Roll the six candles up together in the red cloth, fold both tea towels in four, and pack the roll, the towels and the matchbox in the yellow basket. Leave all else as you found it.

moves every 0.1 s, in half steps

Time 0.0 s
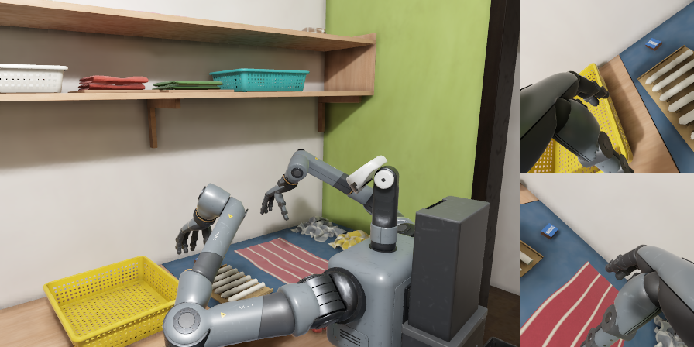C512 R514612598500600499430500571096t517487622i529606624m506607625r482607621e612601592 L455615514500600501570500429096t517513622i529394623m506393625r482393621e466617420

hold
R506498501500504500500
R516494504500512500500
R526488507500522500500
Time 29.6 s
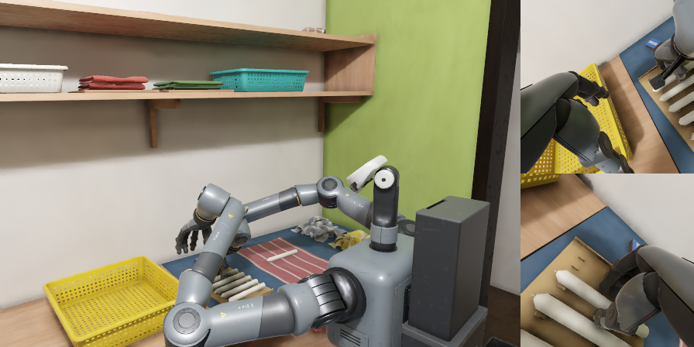C512 R462661566500600500431500573026t517526624i525569625m506568625r485568621e562582565 L455615514500600501570500429096t517513622i529394623m506393625r482393621e466617420

R505502496
Rt500505500i499494500m500494500r500496500
Rt500505500i499494500m500494500r500496500
Rt500505500i499494500m500494500r500496500
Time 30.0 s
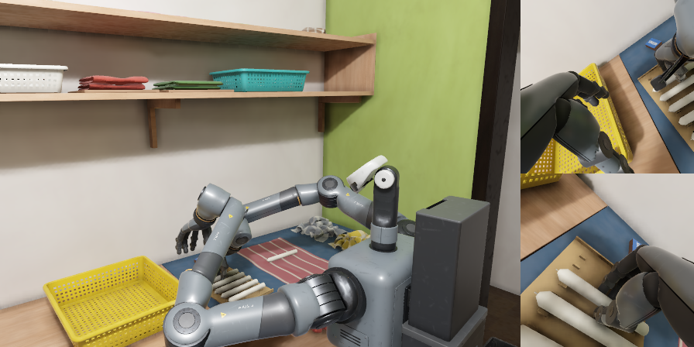C512 R462661566500600500431500573016t516530624i525562625m506562625r486564621e562582565 L455615514500600501570500429096t517513622i529394623m506393625r482393621e466617420

Rt500502499i500498499m500498499r500495500
Rt501506498i500497498r501493500
Rt501511497i500495498m500498498
Rt502513496i499494498m500497498r500499500
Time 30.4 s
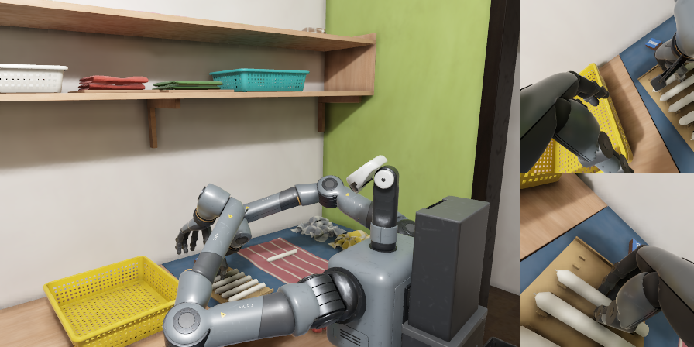C512 R462661566500600500431500573015t516530624i525561625m506561625r486559621e562582565 L455616514500600501570500429096t517513622i529394623m506393625r482393621e466617420

Rr500498499
Rt501512497m500497499r500497499
Rt501511497r500497499
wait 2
R500496500
R500490500
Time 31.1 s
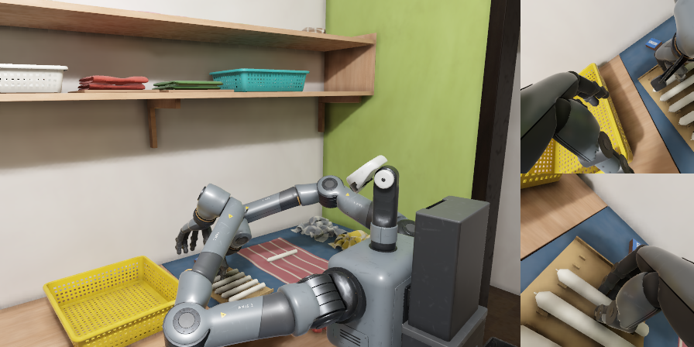C512 R462661566500600500431500573013t516531623i525560625m506561625r486560621e562582565 L455616514500600501570500429096t517513622i529394623m506393625r482393621e466617420

R500480500
R501474498
R501472498
R500474500
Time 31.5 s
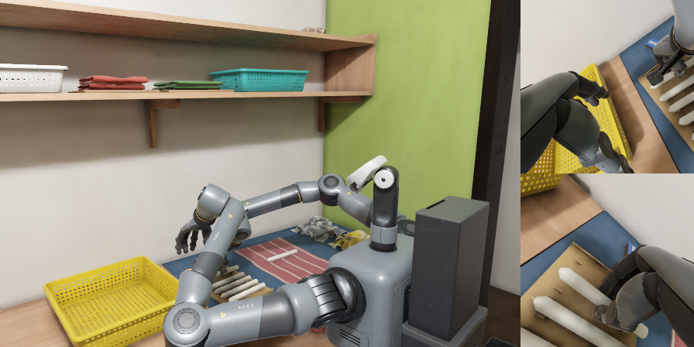C512 R462657566500600500431500573013t517531623i525561625m506561625r486559621e563580565 L455616514501600501570500429096t517513622i529394623m506393625r482393621e466617420

R500478500
R500484500
R500492500
hold
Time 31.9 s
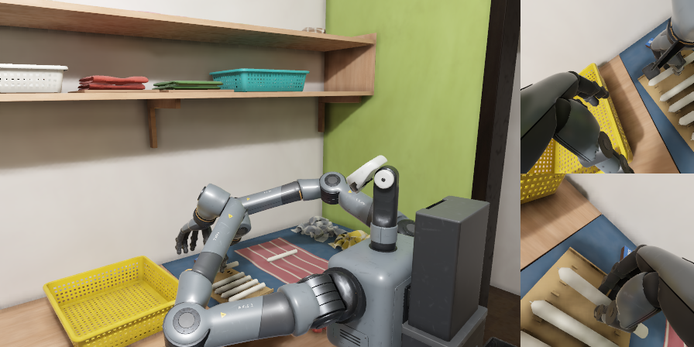C512 R462653566500600500431500573013t517531623i525561625m506561625r486559621e564579565 L455616514500600501570500429096t517513622i529394623m506393625r482393621e466617420

hold
R514496508
R529492518
R544488529500502500500
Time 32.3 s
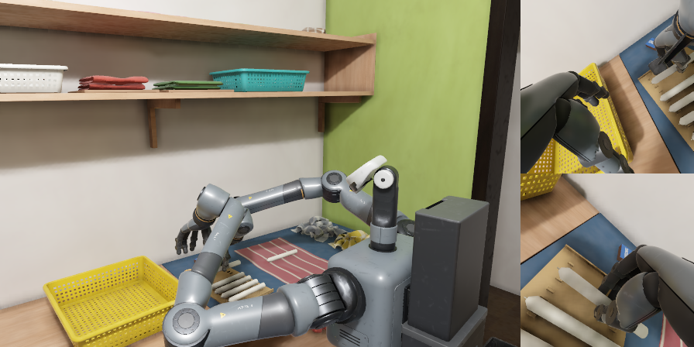C512 R465652568500600500431500573013t517531623i525561625m506561625r486559621e566577567 L455616514501600501570500429096t517513622i529394623m506393625r482393621e466617420

R556488535500504500500
R561490538
R561494538500502500500
R561498538e555480521
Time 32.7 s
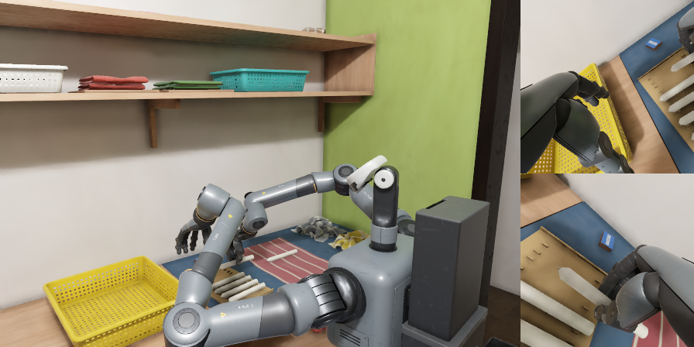C512 R478650576499600500433499574013t517531623i525561625m506561625r486559621e578573573 L455616515501600501570500429096t517513622i529394623m506393625r482393621e466617420

R561500538498504499500
R561500538
R560500540501502498500
R560500540501502498500
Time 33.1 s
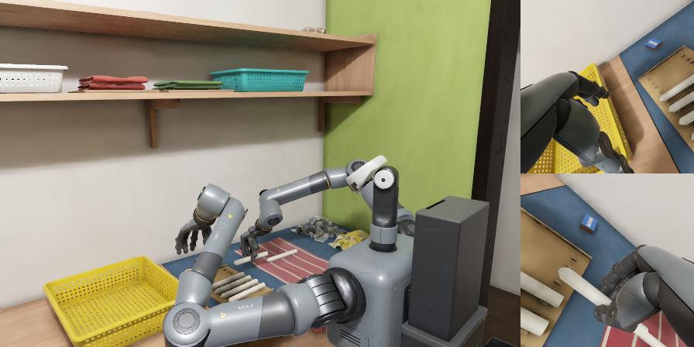C512 R491650584500600500434500575013t517531623i525561625m506561625r486559621e591570578 L455616515501600501570500429096t517513622i529394623m506393625r482393621e466617420

R561502538
R560502540500504500500
R560500540
R561500538e558498507
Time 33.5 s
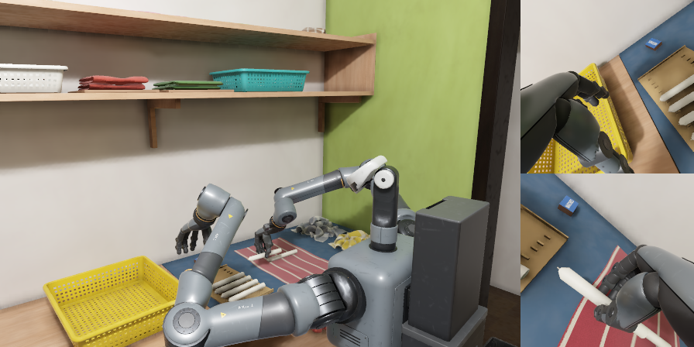C512 R503651592499600500436500577013t517531623i525561625m506561625r486559621e604570581 L455616515501600501570500429096t517513622i529394623m506393625r482393621e466617420

R561502538501502498500
R558504539501504498500
R558510539498504499500r500497498
R557522538
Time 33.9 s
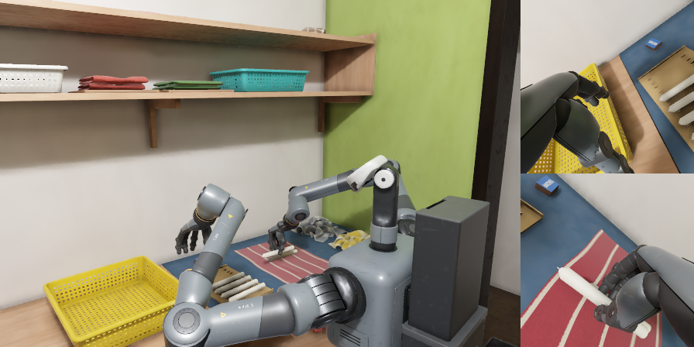C512 R518652601500600500438500578013t517531623i525561625m506561625r486559621e617572582 L455616514501600501570500429096t517513622i529394623m506393625r482393621e466617420

R550534534
R536534526t500511497r500499499
R523526517
R511514508
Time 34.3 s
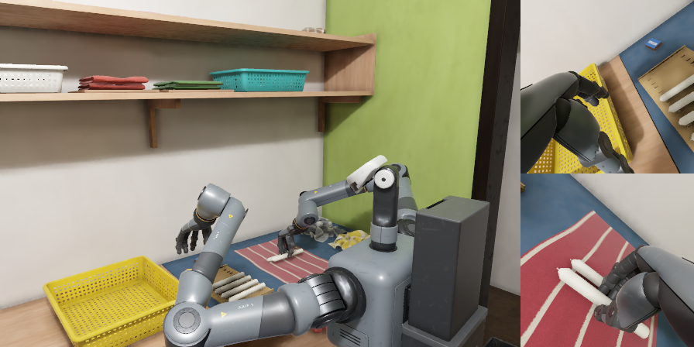C512 R526659607500600500438500578013t517531623i525561625m506561625r486559620e624575583 L455616515501600501570500429096t517513622i529394623m506393625r482393621e466617420

hold
hold
R500500500
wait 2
R500502500
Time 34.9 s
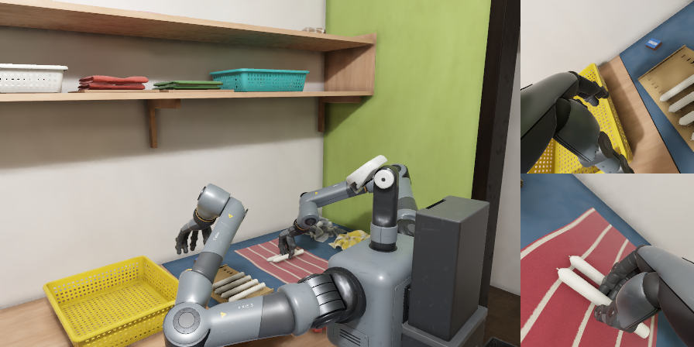C512 R527659608500600500438500578013t517531623i525561625m506561625r486559620e624575583 L455616515500600501570500429096t517513622i529394623m506393625r482393621e466617420

R500506500
R500508500
R500508500
R501506498
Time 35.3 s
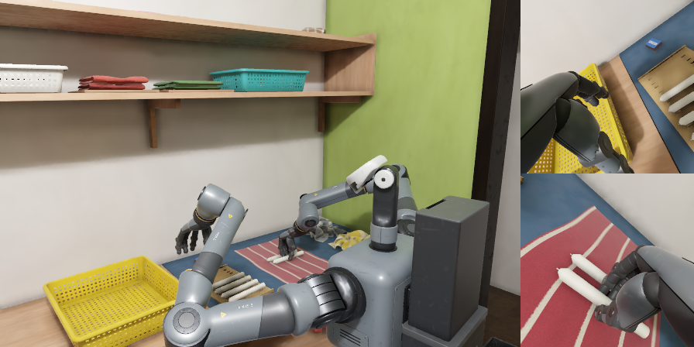C512 R527661608500600500438500578013t517531623i525561625m506561625r486559620e623576584 L455616515500600501570500429096t517513622i529394623m506393625r482393621e466617420

R501506498
R500508500
R500500500
hold
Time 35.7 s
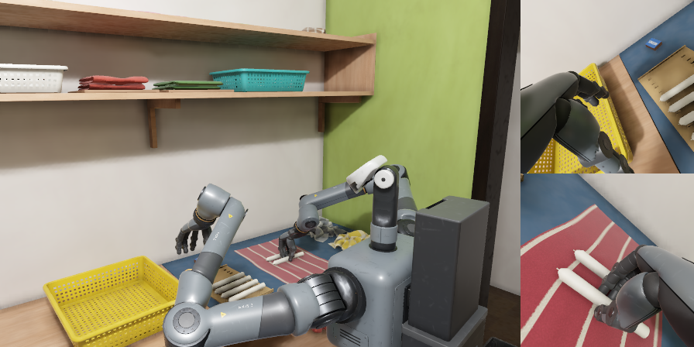C512 R527662608500600500438500578013t517531623i525561625m506561625r486559620e623576584 L455616515500600501570500429096t517513622i529394623m506393625r482393621e466617420

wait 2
R500498500
hold
Rt500509498i500495499m500498500r500499500
Rt500504499i500498499m500499499r500499500
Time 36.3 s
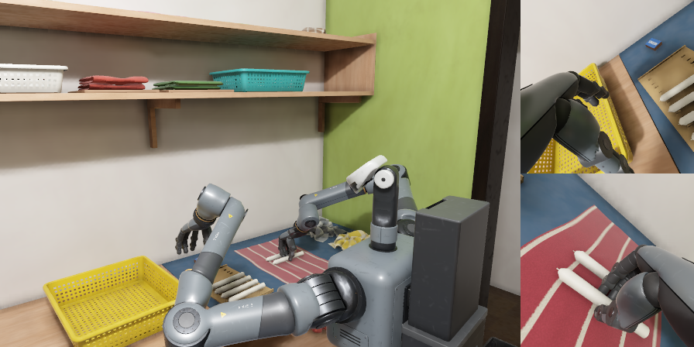C512 R527661608500600500438500578014t516531624i525561625m506561625r486560620e623576584 L455616515500600501570500429096t517513622i529394623m506393625r482393621e466617420

Rt500499500i500501500m500500499r500501500
Rt500499500m500501500
Rt500498500i500502500m500502500r500502500
Rt500498500i500502500m500503500r500503500
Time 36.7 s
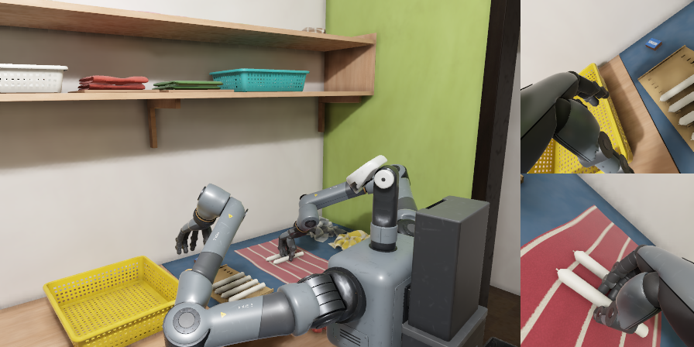C512 R527661608500600500438500578018t516528624i525563625m506563625r486561620e623576584 L455616515500600501570500429096t517513622i529394623m506393625r482393621e466617420

Rt500496500i500505500m500505500r500505500
Rt500498500r500505500
Rm500503500
Rr500502501
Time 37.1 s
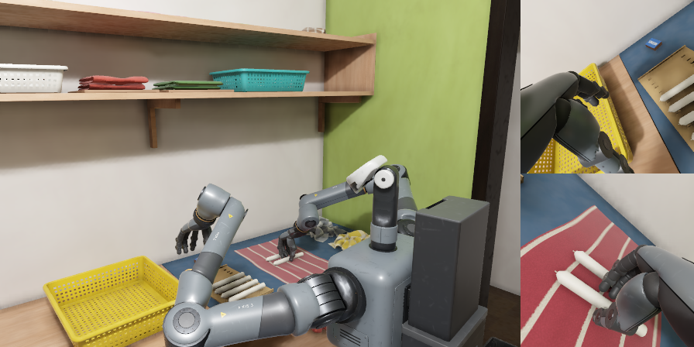C512 R527661608500600500438500578025t516526624i525567625m506567625r486566620e623576584 L455616515500600501570500429096t517513622i529394623m506393625r482393621e466617420

hold
Rr500501500
hold
hold
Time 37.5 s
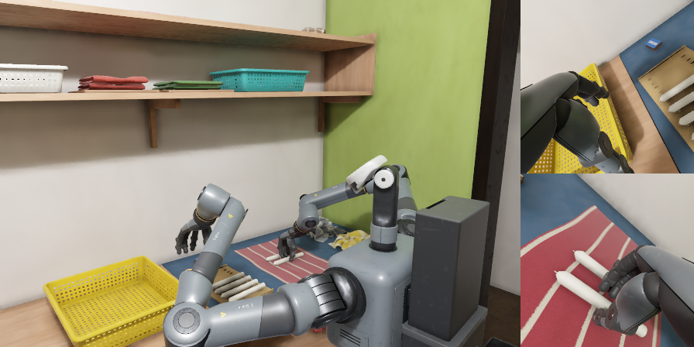C512 R527661608500600500438500578025t516526624i525567625m506568625r486567621e623576584 L455616515500600501570500429096t517513622i529394623m506393625r482393621e466617420

hold
hold
hold
hold
